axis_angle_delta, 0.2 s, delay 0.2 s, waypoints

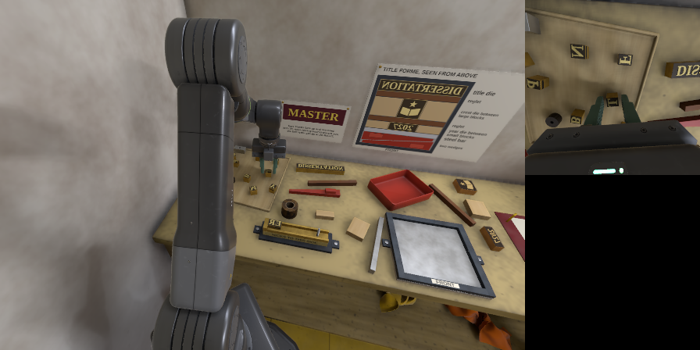R 459 -354 33, 0 0 -100, -53 -85 0, 32. Camera -95 -40 605, 65 -34 -68, -46 -89 0

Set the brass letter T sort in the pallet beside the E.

position: 0.0 0.0 0.0; rotation: -0.74 -0.68 0.01 0.1; gripper: 0.0
